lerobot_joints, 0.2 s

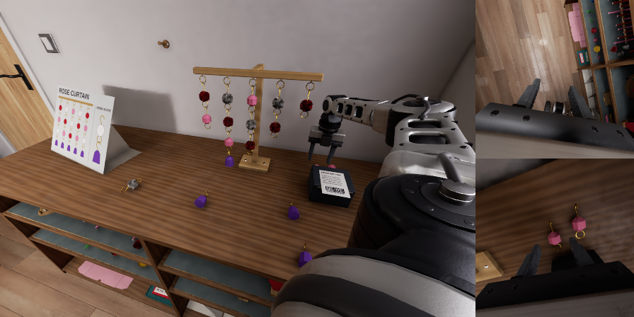R joints 83 89 -99 49 100 -78 -153, 273 -719 842, 0 0 -100, -93 -37 0, 56. L joints 66 67 -59 136 71 -93 -116, 377 241 931, 34 0 -94, 1 -100 0, 56. Torso joints 358. Base. Head -47 34. Camera 100 -65 1249, 56 -61 -56, -74 -68 0
{"right_j1.pos": 83.1, "right_j2.pos": 89.2, "right_j3.pos": -98.5, "right_j4.pos": 49.2, "right_j5.pos": 100.3, "right_j6.pos": -78.5, "right_j7.pos": -152.9, "right_grip.pos": 51, "left_j1.pos": 65.6, "left_j2.pos": 67.4, "left_j3.pos": -59.4, "left_j4.pos": 136.1, "left_j5.pos": 70.9, "left_j6.pos": -93.5, "left_j7.pos": -115.9, "left_grip.pos": 51, "t1.pos": 357.5, "forward.pos": 0.0, "left.pos": 0.0, "turn_left.pos": 0.0, "pan.pos": -47.4, "tilt.pos": 34.3}

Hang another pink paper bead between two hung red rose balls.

{"right_j1.pos": 81.1, "right_j2.pos": 88.5, "right_j3.pos": -99.7, "right_j4.pos": 48.5, "right_j5.pos": 102.4, "right_j6.pos": -76.1, "right_j7.pos": -153.4, "right_grip.pos": 51, "left_j1.pos": 65.7, "left_j2.pos": 67.3, "left_j3.pos": -59.4, "left_j4.pos": 136.1, "left_j5.pos": 70.9, "left_j6.pos": -93.5, "left_j7.pos": -115.9, "left_grip.pos": 51, "t1.pos": 357.5, "forward.pos": 0.0, "left.pos": 0.0, "turn_left.pos": 0.0, "pan.pos": -47.4, "tilt.pos": 34.3}
